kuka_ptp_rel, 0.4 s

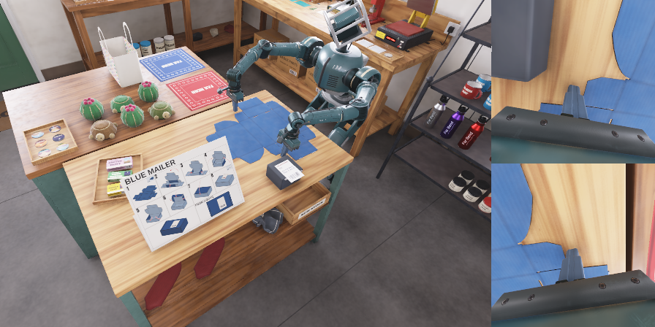R joints 102 17 -114 47 115 -82 27, 621 -176 20, -1 6 -100, -3 -100 -6, 0. L joints 100 33 -106 59 102 -77 23, 627 258 19, 13 -6 -99, -3 -100 6, 0. Torso joints 248. Base. Camera 1426 1004 1054, -42 -55 -72, -82 57 4

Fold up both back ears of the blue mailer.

R: PTP_REL {A1 -1.01, A2 -0.85, A3 0.04, A4 -0.95, A5 -0.19, A6 0.47, A7 -0.03}
L: PTP_REL {A1 -0.72, A2 -0.89, A3 -0.37, A4 -0.80, A5 0.15, A6 0.75, A7 0.05}
L: GRIP(0.3)
